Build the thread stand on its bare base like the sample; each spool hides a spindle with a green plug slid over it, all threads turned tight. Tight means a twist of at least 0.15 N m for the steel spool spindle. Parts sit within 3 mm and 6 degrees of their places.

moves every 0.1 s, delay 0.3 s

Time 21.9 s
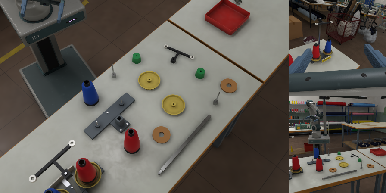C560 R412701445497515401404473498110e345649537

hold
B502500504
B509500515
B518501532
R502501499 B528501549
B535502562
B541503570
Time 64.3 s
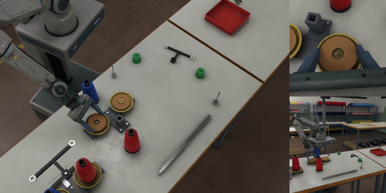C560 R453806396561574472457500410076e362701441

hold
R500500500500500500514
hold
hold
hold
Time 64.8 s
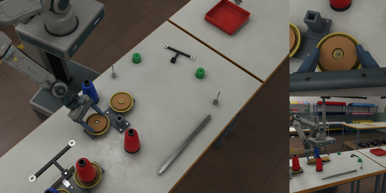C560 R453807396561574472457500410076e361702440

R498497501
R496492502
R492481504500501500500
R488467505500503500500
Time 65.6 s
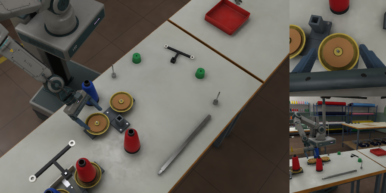C560 R450800397560574471456500410090e361695445

R509439500501523501497e555439552
R518455503502521502500e562453543
R524468503502520502500
R529473504502519502495e547480525
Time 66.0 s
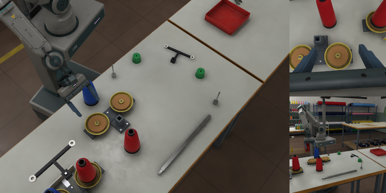C560 R448771397548575455431500428084e371669463

R540477508503522501500e535492510
R552484513504525502494e532502492
R562492516505525502500
R563497519506525502492
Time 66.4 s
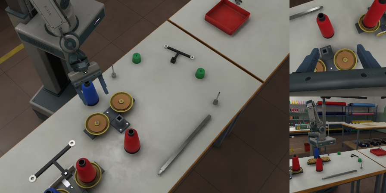C560 R457759398534577446416500446079e393654478

R557500528508529501500
R548502539509533501492
R527502555511535500500e538510494
R502501565512536499495e520500507
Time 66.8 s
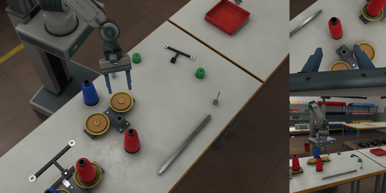C560 R483754405510582444401501483065e407657471

R477500566512532497500e499488520
R463502562511528496495e486480530
R456507558510526495500e479478535
R455515556511527494496
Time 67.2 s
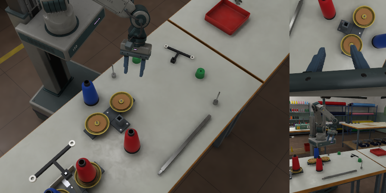C560 R491755428487590459405501531052e423661468

R459528551512529492500
R465540545512530490500
R474552533511529488500
R484557522509526488500
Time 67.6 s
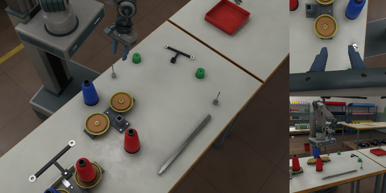C560 R475759451482596478423501564043e416654481

R493552512507521490500
R498543506505516492500
R500529503503510494500
R500518501502506496500
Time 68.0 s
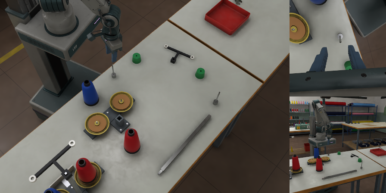C560 R466780464493600496453500588043e414653481

R500508500
hold
hold
hold
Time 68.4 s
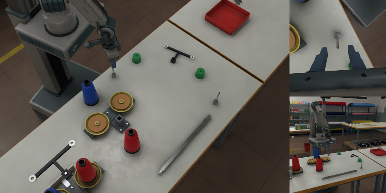C560 R466791465500600501466499594043e418658472

R500504500e502503496
R500509500e506505493
R500519500e514510489
R500527500499500500500e522513487
R500534500
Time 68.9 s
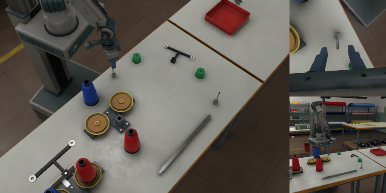C560 R466791465500600501465500594043e419659471

R500536500
R500533500
R500526500
R500517500
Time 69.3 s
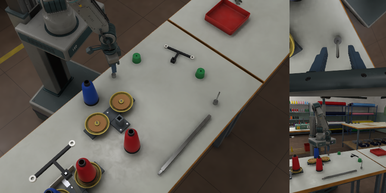C560 R466799465500600500465500594043e427664466

R499511500
hold
hold
hold
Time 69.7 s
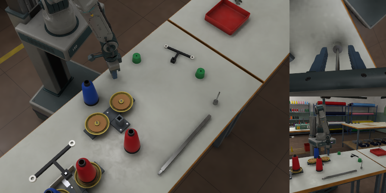C560 R466812465500600500465500594043e439670464

R500500500500501500460
R500500500500500500460
R500500500500500500460
hold
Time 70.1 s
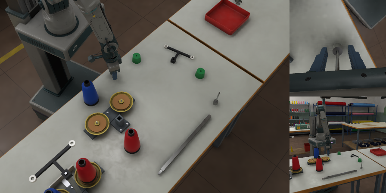C560 R466814465500600500465500594043e440671464

hold
R500500500500500500479
R500499500
R500493500
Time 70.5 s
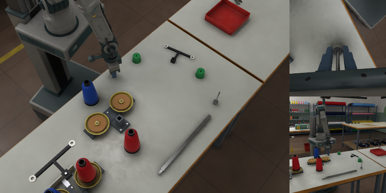C560 R466814464501600500466500594021e441671464

R501486497500498500500
R504477486500490500500
R507472471500480500500
R511472454500468500500
R513477443500459500500
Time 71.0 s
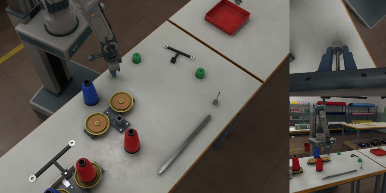C560 R466812464500600500466500594021e437669464

R510482436500454500500
R501486434500453500500
R487491434499453499500
R477497436499454499500e456529474
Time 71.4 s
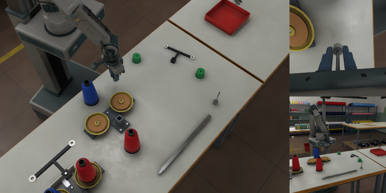C560 R470801448500600500431500573021e419671454

R469501441499458500500e457529478
R466504446499462500500
R468505456499468500500
R473505466499475500500
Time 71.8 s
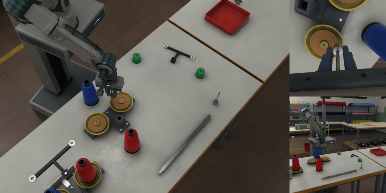C560 R467797425500600500403500525021e402681442

R482504478500483500500
R489502487500490500500
R495501494500495500500
R498500498
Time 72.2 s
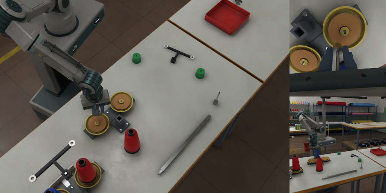C560 R453798403500600500404500472021e388691437

hold
hold
R500500500
R501501497
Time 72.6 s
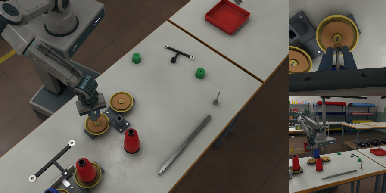C560 R450799400500600500407500463021e386693436

R502502495
R503502495
R503501495
R503501495
R502503496
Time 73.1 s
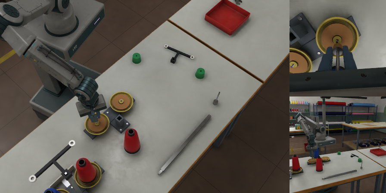C560 R450800399500600500407500463021e386694435

R501505499
R500505500
R500506500
R500506500
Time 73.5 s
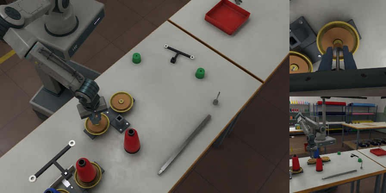C560 R451801397500600500407500463021e387695434

R500506500
R500506500
R500500500
hold
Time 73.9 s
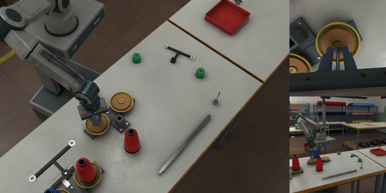C560 R451803397500600500407500463021e388697434

hold
hold
hold
hold
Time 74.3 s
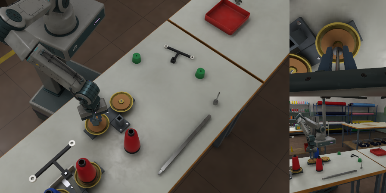C560 R451803397500600500407500463021e388697434

R500500501500523500500
R499500501500547500500
R499500501500560500500
R499500501501560500500e516486506
R500500501501560501500
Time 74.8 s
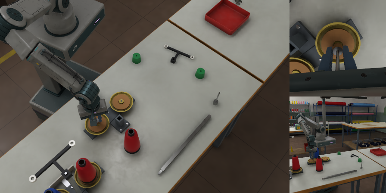C560 R451803397500600500404500472021e388696434

R500500501501560501500
R500500501501560501500e519488507
R500500501501560500500
R500500501501560500500
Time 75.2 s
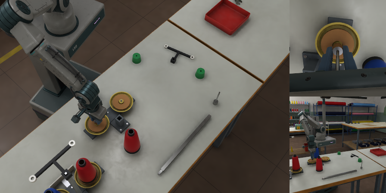C560 R451803397500600500421500561021e395690437

R500500501501560500500
R500500501501561501500
R500500501501561501500e520492508
R500500501501560500500
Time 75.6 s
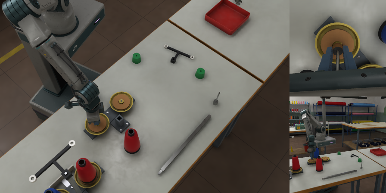C560 R451803397501600500492500600021e403685440

R500500501500560500500
R500500501500560500500
R500500501501560500500
R500500501501560500500
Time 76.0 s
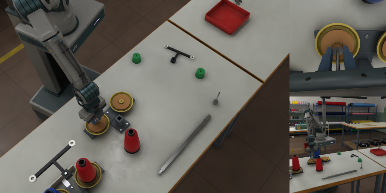C560 R451803397501600500569500572021e412681443

R500500500501560500500e519497507
R500500500500560500500
R500500500500560500500
R500500500500560500500
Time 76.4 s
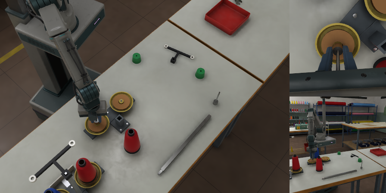C560 R451803397500600500600500507021e421679447

R500500500500560500500
R500500500500560500500e519501507
R499500500500560500500
R499500500500560500500
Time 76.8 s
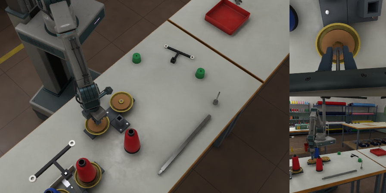C560 R452803397500600500565500424021e429678450

R499500500500560500500
R499500500501560500500
R499500500501560500500
R499500500501560500500
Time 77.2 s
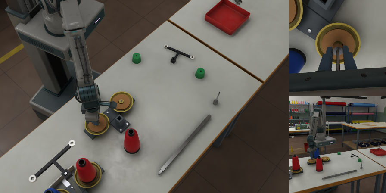C560 R452803397500600500487500401021e437678453

R499500500500556500500e518506507
R499500500500537501500
hold
hold
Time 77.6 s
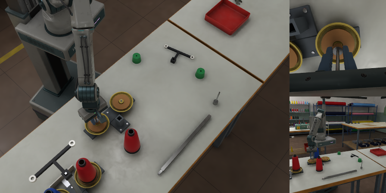C560 R452803397501600500417501444021e447680457

R499500500500500500500
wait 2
R499500500500476500510
R499499500500453500500
R499498500500440500500
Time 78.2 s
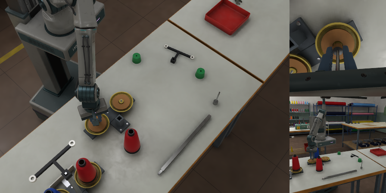C560 R452803397500600500407500464021e449681458

R500498500499440500500
R501499500499440500500e477494492
R501499500500440500500
R500500500500440500500
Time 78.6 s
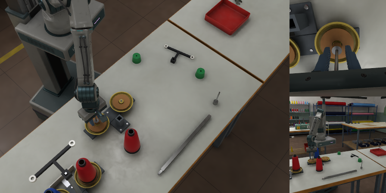C560 R451803397500600500437500423031e444680456

R500500500500440500500
R500500501499440500500
R500499500500440500500e477499491
R500500500500440500500
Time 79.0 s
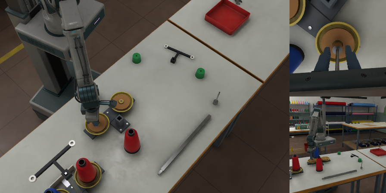C560 R451803397500600500515500401031e436678453

R500500500500440500500
R500500501500440500500
R500500501500440500500
R500500500499440500500e477504491
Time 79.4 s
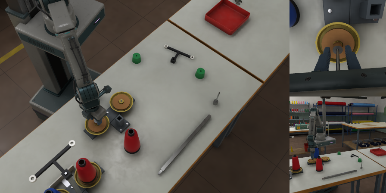C560 R451803397500600500584500445031e427678449

R500500500499440500500
R500500500500440500500
R500500500500440500500
R501500500500440500500
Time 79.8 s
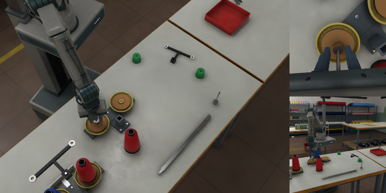C560 R451803397501600500597499526031e419679446

R500500501499440500500e478509491
R500500501499440500500
R499500500499440500500
R500500500500440500500
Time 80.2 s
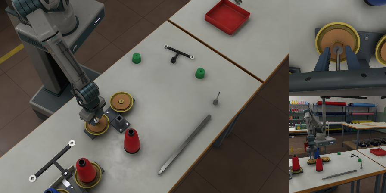C560 R451803397501600500546500589031e410681443

R500500500500440500500e479514491
R500500500500440500500
R500500500499440500500
R500500500499440500500e482515492
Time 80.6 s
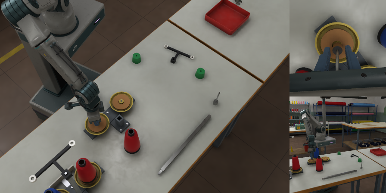C560 R451803397501600500464500593031e401685439

R500501500499440500500
R500502500500440500500
R500502501500448500500
R501501500500487500500e496505498
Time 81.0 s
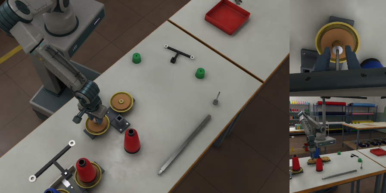C560 R451803397500600500411500545031e394691436

R500500500500530500469
R501500500500555500500
R500500500500560500500e516485507
R500500500500560500500
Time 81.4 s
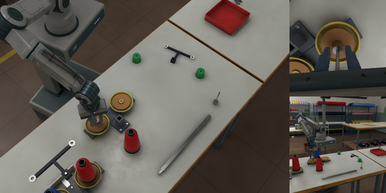C560 R451803397500600500403500476031e389696434

R500500500501560500500
R500500500501560500500
R500500500501560500500e519488507
R500500500500560501500
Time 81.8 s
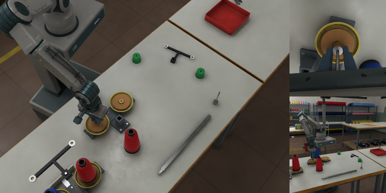C560 R451804397500600500415500552021e395690436

R500500500501560501500
R500500500501561500500e520491508
R500500501501561500500
R500500501500560500500
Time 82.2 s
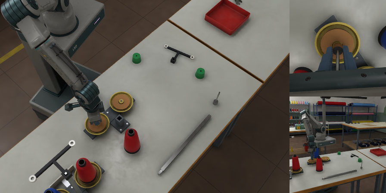C560 R451804397501600500482500598021e403685440

R500500501501560500500
R500500500501560500500e519494507
R500500500501560500500
R500500500500560500500
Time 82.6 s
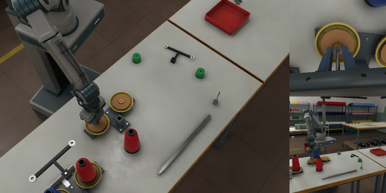C560 R451804397501600500561500579021e412681443

R500500500500560500500
R500500500500560500500
R500500500500560500500
R499500500500560500500e518499508
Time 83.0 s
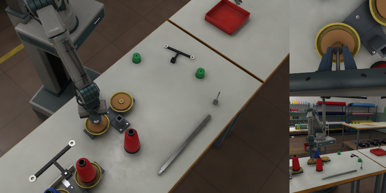C560 R451804397500600500600500507021e421679446

R499500500500560500500
R499500500500560499500
R499500500500560500500
R500500500500560500500
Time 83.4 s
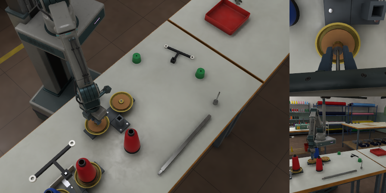C560 R451804397500600499572500431021e429678450

R499500500500560500500
R499500500500560500500e519504508
R499500500501560500500
R499500500501560500500
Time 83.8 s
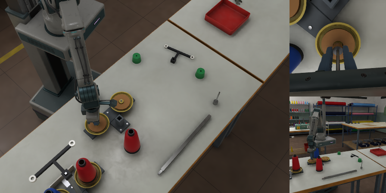C560 R451804397500600500497500400021e438679453

R499500500500556500500
R499500500500537500500
hold
hold
